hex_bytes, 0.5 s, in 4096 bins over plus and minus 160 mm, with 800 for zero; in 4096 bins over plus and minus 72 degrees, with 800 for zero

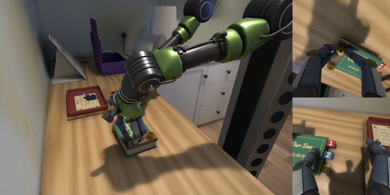R -101 371 586, -68 56 -47, -61 -9 78, 120, tips 0 -69 145, 12 68 147, -12 68 147. L -43 364 408, 6 100 -6, -74 8 67, 13, tips 0 16 144, 12 -14 145, -12 -14 145. Base. Camera 423, 1 47 88, 100 -2 0

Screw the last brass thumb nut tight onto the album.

8008008008008008002B38008008008008008008008008007EB7F58057FA87BE6CFFF8007C77F18008337F58008357F2800800800
